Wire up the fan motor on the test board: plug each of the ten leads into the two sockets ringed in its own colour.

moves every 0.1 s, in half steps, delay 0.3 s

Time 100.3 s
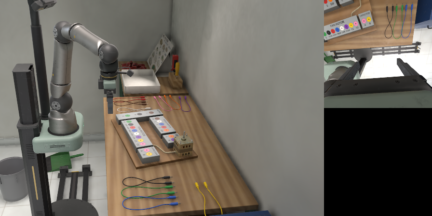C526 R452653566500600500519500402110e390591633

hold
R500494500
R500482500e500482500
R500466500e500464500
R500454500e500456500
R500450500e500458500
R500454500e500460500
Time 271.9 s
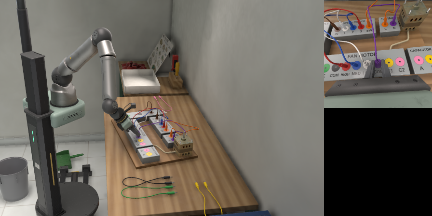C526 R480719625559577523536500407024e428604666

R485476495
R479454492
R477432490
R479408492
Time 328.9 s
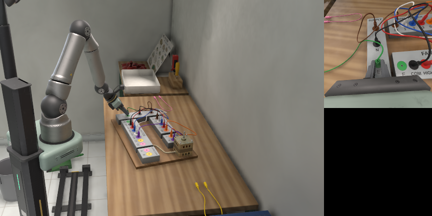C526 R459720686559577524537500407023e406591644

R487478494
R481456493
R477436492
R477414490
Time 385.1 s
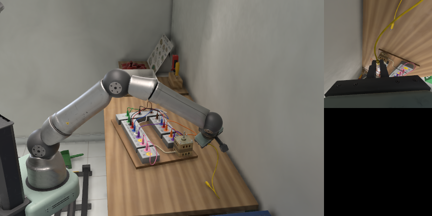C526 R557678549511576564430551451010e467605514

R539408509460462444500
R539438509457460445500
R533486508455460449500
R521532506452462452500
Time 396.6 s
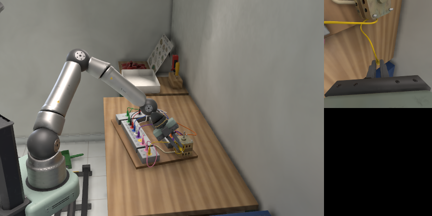C526 R530701568563575480577439517011e414608585

R434490567555538498500
R436502578557536503500
R439512584556536505500e459496490
R441518586556536507500e464500495
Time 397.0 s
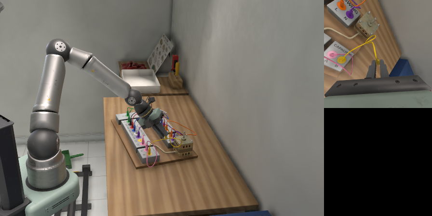C526 R511691578564577497570440461011e397598577

R441524587553534508500
R447526577547530509500
R461528558533520508500
R474532538517512505500e569464460
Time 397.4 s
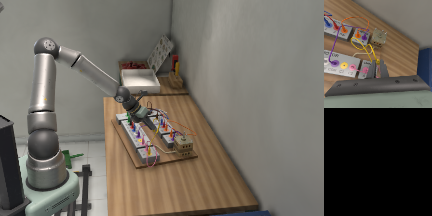C526 R497693596563576512554467423011e387597575

R480528529513508505500e582464454
R481524527511506504500e564480472
R478536530510504502500e547502499
R480552531508504501500
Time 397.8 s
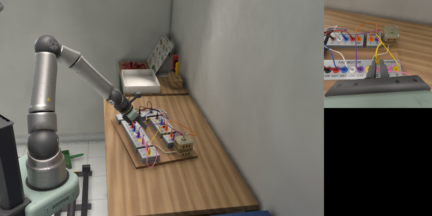C526 R488700609562575521540492409011e393592570

R483550523
R490536512
R495520505
R498508502
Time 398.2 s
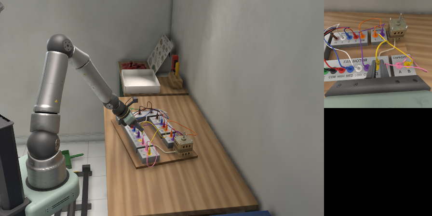C526 R484708616562575524536500407011e405591569

hold
hold
hold
hold
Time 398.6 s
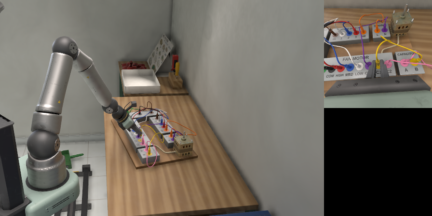C526 R482713617562575524536500407011e407594571

hold
R502512500
R504522503
R504524503
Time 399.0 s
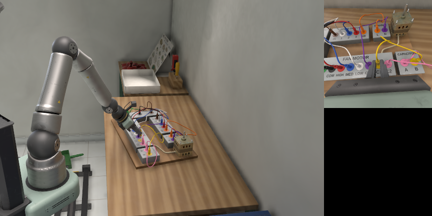C526 R482713617562575524536500407011e407594571

R500518500
R500510500
hold
hold
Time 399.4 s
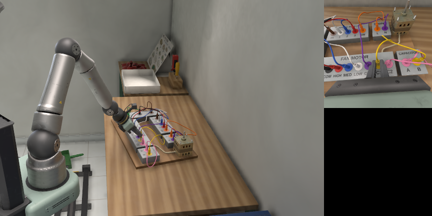C526 R483717618562575524536500407011e410596573

R500510500
R500520500
R500526500
R500526500
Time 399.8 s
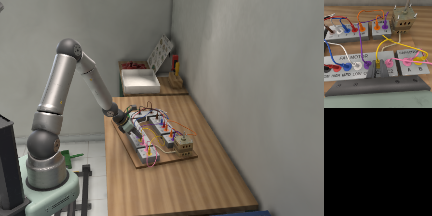C526 R483718618562575524536500407011e411596574

R500522500
R502520500
R502510500
R502498500
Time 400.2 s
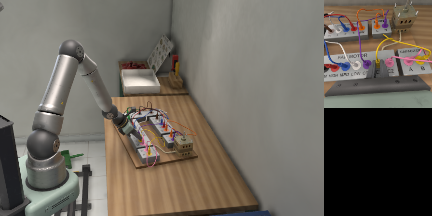C526 R483720618563573525536500407011e413598575

R500496500
hold
R500496500
hold
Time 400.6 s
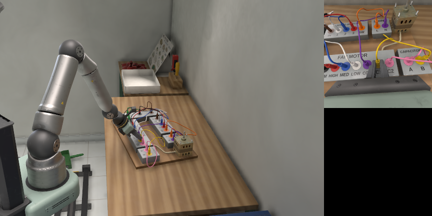C526 R483720618562574524536500407011e412597575

hold
R500498500500500500512
R500500500
hold
R498500498
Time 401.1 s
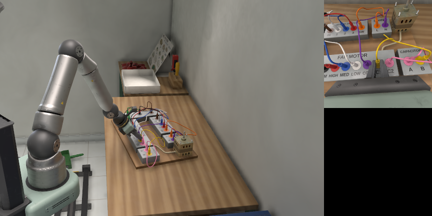C526 R483720618562575524536500407011e412597575

R493492497
R487482495
R481462492
R480442490
R478424490e444462453
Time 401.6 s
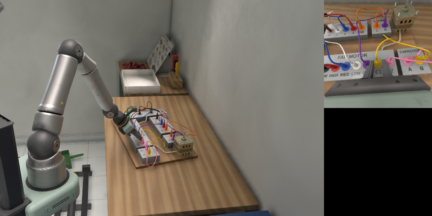C526 R482719617562575524536500407023e412597574

R481414494e453458438
R489404496e486452414
R494398497
R497404495
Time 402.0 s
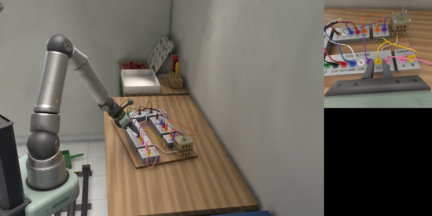C526 R478707616562575524537500407023e402590566

R494418497
R496442499
R500462498
R500480500
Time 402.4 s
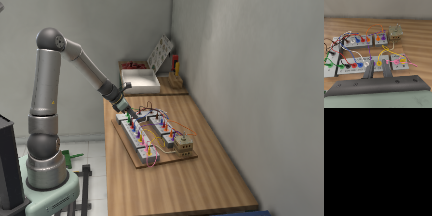C526 R476688615562575524536501407023e402580546

hold
hold
hold
R500500500
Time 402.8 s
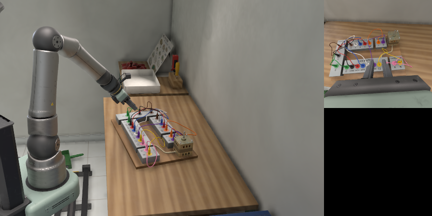C526 R475676614561575524536500407023e402577538

hold
hold
hold
hold
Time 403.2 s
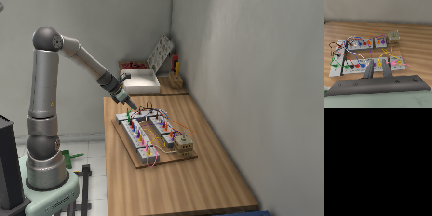C526 R475676614562575524536500407023e402577538

hold
hold
hold
hold
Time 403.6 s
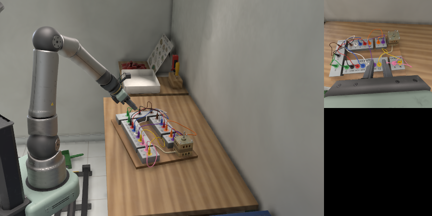C526 R475676614562575524536500407023e402577538

done
